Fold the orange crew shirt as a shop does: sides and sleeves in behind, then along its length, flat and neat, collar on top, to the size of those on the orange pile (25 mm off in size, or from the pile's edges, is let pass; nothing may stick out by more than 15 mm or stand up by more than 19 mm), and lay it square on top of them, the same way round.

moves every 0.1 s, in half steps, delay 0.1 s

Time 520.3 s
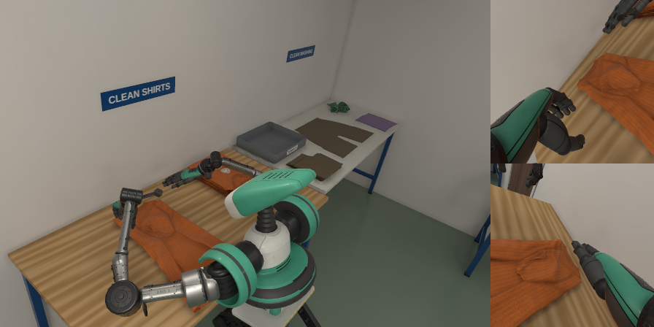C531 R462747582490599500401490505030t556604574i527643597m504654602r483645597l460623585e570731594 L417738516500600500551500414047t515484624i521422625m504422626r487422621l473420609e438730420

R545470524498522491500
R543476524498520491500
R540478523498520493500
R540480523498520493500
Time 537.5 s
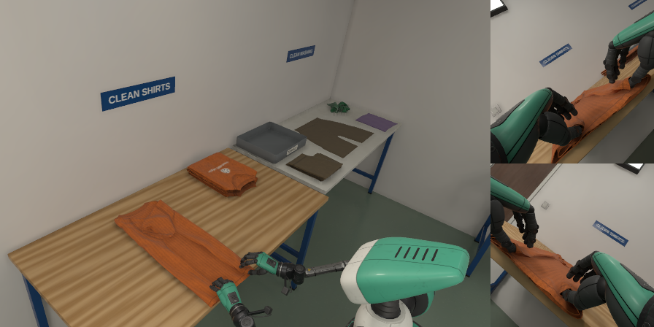C531 R536786506430567523436426521040t515523626i521577628m504578627r486579624l470575612e668760508 L513783480463567564533574442038t515477626i521424628m502424628r485420624l469420612e538772349

R499496498i500505499m500505499r501506499l502510497 L500496500t500510498m501493498r502496499l502493498
R501494498t500496499r501505499 L502496499t500503500i500498500m500496500l501493498
R505496497501500498500 L505496495t500500501
R509496496 L506496491499500498500t500499500
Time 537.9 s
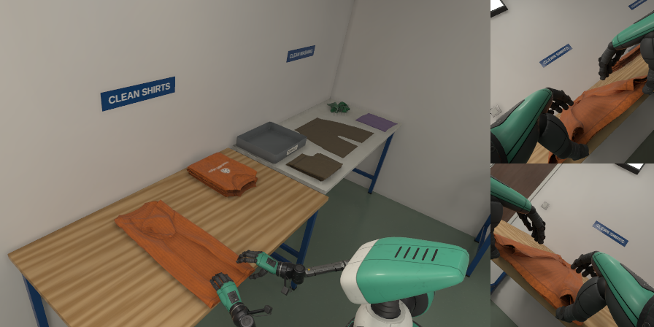C531 R535785506430567523436426521078t515500624i521593626m504593626r487592622l472594608e667760508 L513783481463567564533574442079t515501624i521406625m504407625r487407622l473407608e538771349

R511496497499500498500 L507496487497500497500t500499500
R513496497497502495500 L510494486495500497500l499498499
R516496496497502495500 L510496486
R516496496500500494500 L510496484494498498500
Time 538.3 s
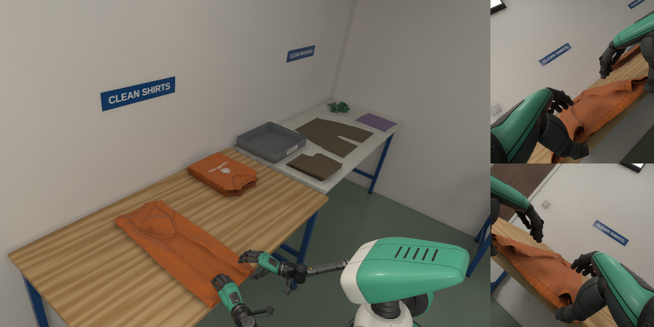C531 R537784505431569523435427522079t515500624i521594626m504593626r488594622l473594607e669759509 L514782478464569563534573440078t515500624i521406625m504406626r487406622l473407608e537770347

R515496498500500494500 L508498484495498497500
R513496499498500493500 L506496485495498497500
R510498501498502493500 L501496488495500497500
R506496502498502493500 L498496491493500496500
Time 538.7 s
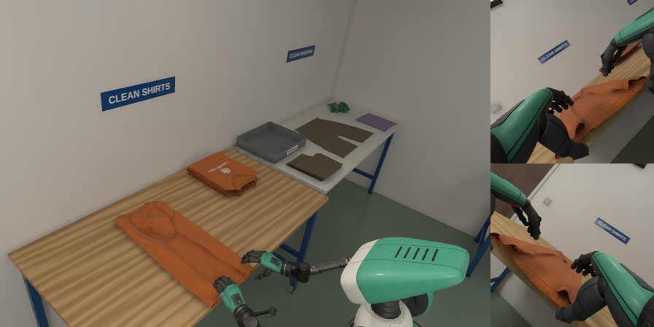C531 R540784505434572523432430523079t515500624i521594626m504593626r488594622l473594607e671756510 L516782475465572560536570438078t515500625i521406625m504406626r487406622l473408608e536768345

R501496502498500493500 L495496495493498496500
R498498506498500493500 L492498498495498497500
R496500507498500493500 L490500499495498497500
R496502507496502493500 L490502499493500496500
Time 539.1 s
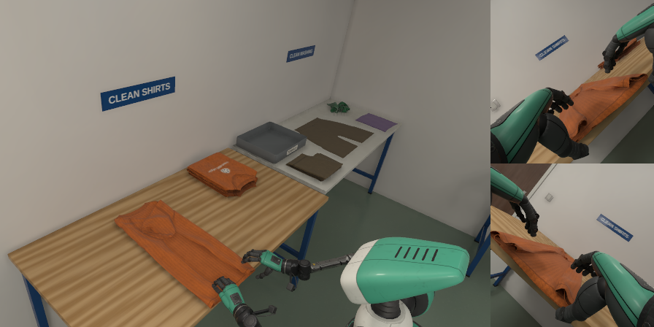C531 R541783506438575522429434525079t515500624i521594626m504593626r488594622l473594607e670754511 L515781474466575557538566436078t515500625i521406625m504406626r487406622l473408608e534766344

R495502505496502493500 L488502499491500496500
R495504505496500491500 L488504499491500496500
R492504506496500491500 L488504499491498494500
R492506506497500489500 L488506499491498494500
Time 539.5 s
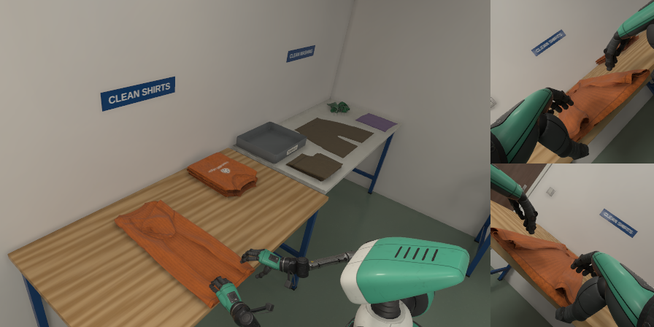C531 R540784507442579521426439527079t515500624i521594626m504593626r488594622l473594607e668752513 L513782474468579552540561432078t515500625i521406625m504406626r487406622l473409608e532763345

R492508506497502489500 L485508500491498494500
R492508508497502489500 L485508500489500495500
R494510507495500488500 L486510498489500493500
R494510507494500490500 L486510496491498494500
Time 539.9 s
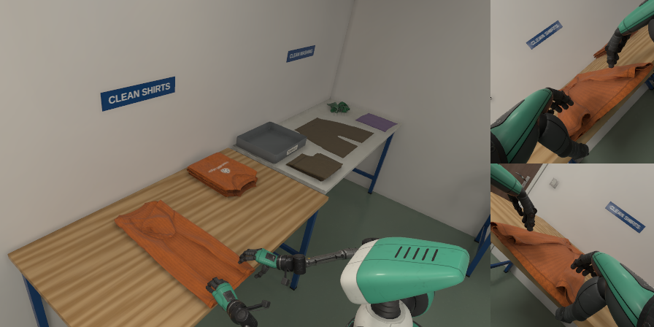C531 R539786508449584519421445529079t515500624i521594626m504593626r488594622l473594607e665751514 L511784474472584547544555429078t515500625i521406625m504406626r487406622l473409608e530761347

R497508503498500493500 L492508498495498497500
L498502499
hold
hold
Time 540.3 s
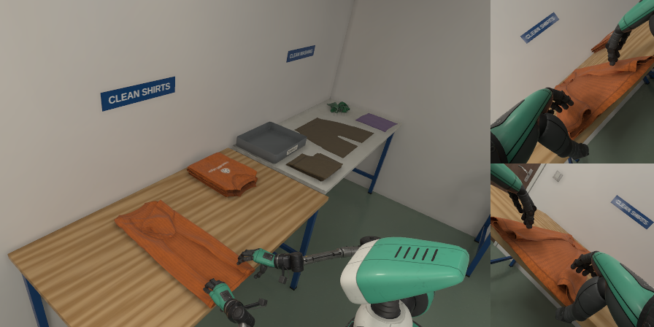C531 R538788509453587517419450530079t515500624i521594626m504593626r488594622l473594607e663750514 L509786473474586543545550427078t515500625i521406625m504406626r487406622l473409608e529760348

R497508503 L497510503
R495520505 L495522505
R495526505e492506498 L495528505
R495524503 L495526503e501502504
R497520503 L498524501e499502502
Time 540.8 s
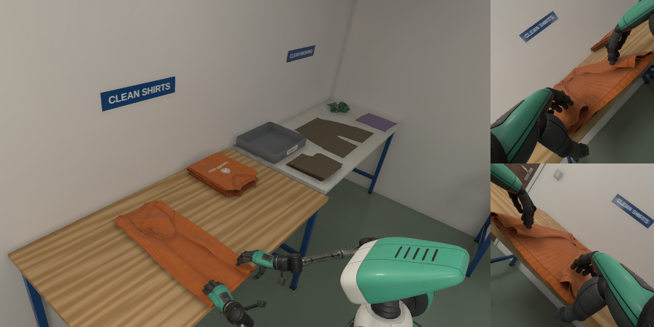C531 R537792510453587517419450530079t515500624i521594626m504593626r488594622l473594607e662751514 L508789474474586543545550427078t515500625i521406625m504406626r487406622l473409608e529762348

R500518500 L498518499e502504501
R500512500 L500512500
R500506500 L500506500
R502504499 L503506497
